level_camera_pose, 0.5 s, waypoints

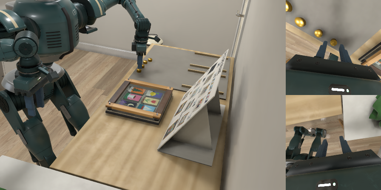R -292 529 787, 2 100 1, -25 2 -97, 40. L 29 653 1426, 0 100 0, 7 0 -100, 40. Base. Camera 1504, 4 51 86, 100 -7 0
R427632447502600501475502403040 L507663607500600500507500400040 B500500500

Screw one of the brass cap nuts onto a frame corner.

L507671606
